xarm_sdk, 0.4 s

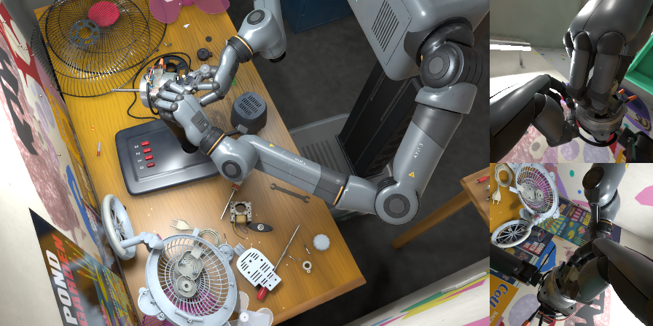R 578 7 409, 94 -22 -28, 22 97 -1, 29, tips 16 24 123, 26 70 125, 6 70 126, -14 43 57. L 646 32 433, 65 -67 -37, -7 43 -90, 3, tips 17 -32 107, 25 -60 109, 6 -44 75, -13 -40 67. Base. Camera 675 587 1384, -16 -35 -93, -94 33 4
right.set_servo_cartesian([578.2, 7.1, 408.8, -177.9, 74.0, 169.1])
right.set_gripper_position(260)
right.move_thumb(15.7, 24.0, 123.2)
right.move_index(25.6, 70.1, 125.4)
right.move_middle(5.6, 69.6, 125.9)
right.move_ring(-13.6, 43.0, 56.5)
left.set_servo_cartesian([646.0, 31.8, 433.1, -112.3, 13.6, -141.5])
left.set_gripper_position(27)
left.move_thumb(17.4, -32.2, 107.4)
left.move_index(25.1, -59.6, 108.7)
left.move_middle(5.6, -43.9, 74.8)
left.move_ring(-13.1, -40.4, 66.6)
base.move(0.0, 0.0, 0.0)

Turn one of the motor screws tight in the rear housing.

right.set_servo_cartesian([575.7, 8.5, 408.4, -178.0, 73.8, 169.9])
right.set_gripper_position(128)
right.move_thumb(24.7, 79.9, 89.2)
right.move_index(22.8, 36.6, 111.7)
right.move_middle(5.6, 36.8, 108.7)
right.move_ring(-13.5, 43.1, 56.5)
left.set_servo_cartesian([645.7, 34.0, 434.3, -112.6, 13.6, -141.4])
left.set_gripper_position(82)
left.move_thumb(17.3, -32.6, 107.3)
left.move_index(26.1, -71.6, 114.7)
left.move_middle(5.6, -43.9, 75.0)
left.move_ring(-13.3, -40.3, 66.7)
